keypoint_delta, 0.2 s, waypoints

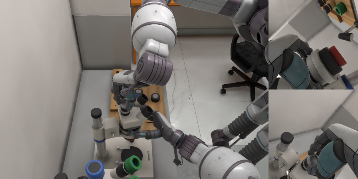R -36 706 650, -2 100 -2, -58 0 82, 24, tips 20 34 153, 34 77 155, 9 79 154. L -9 827 654, -99 -10 3, -3 0 -100, 82, tips 21 -8 153, 34 -109 155, 9 -110 155. Base. Camera 1893, 0 70 71, 100 0 0

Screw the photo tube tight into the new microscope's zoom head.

R499501498472500511534500497t504531490i497483494m499487495 L500499499500501517500502487t501473498i500513500m500513499 B500500500
